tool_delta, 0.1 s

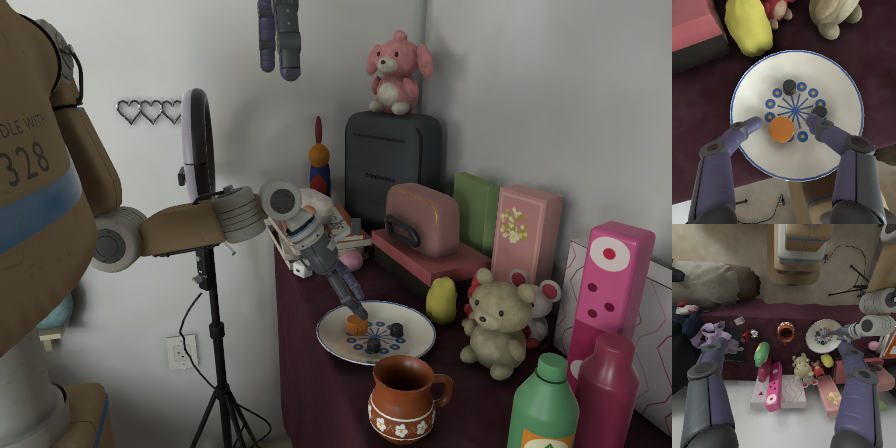R -55 14 494, 0 100 0, -25 0 97, 126, tips 0 -74 146, 0 74 147. L 40 430 787, 57 82 2, 3 0 -100, 51, tips 0 34 146, 0 -33 147. Camera 496, 0 34 94, 100 0 0

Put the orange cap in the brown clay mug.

R500500500500500500500 L498499502500500500501t500500500i500499500
